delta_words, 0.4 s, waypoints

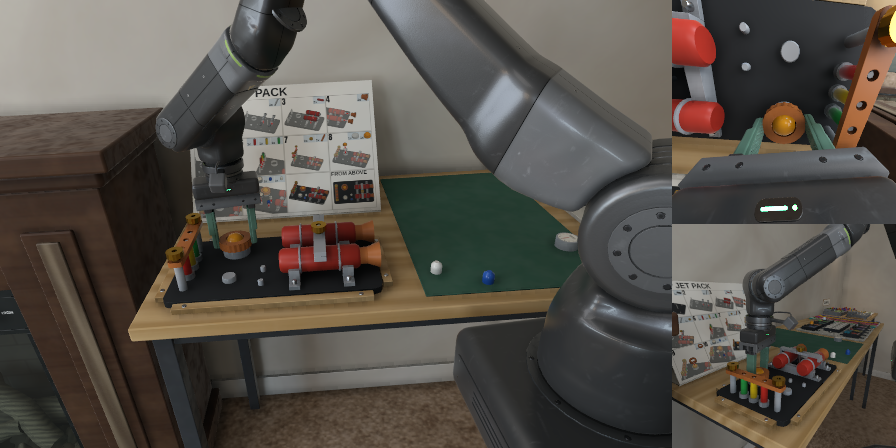R -206 385 716, -1 100 0, -97 -1 -23, 57. Camera 1229, -2 45 89, 100 4 0

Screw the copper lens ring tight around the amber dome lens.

R right 0 cw 51 close 10
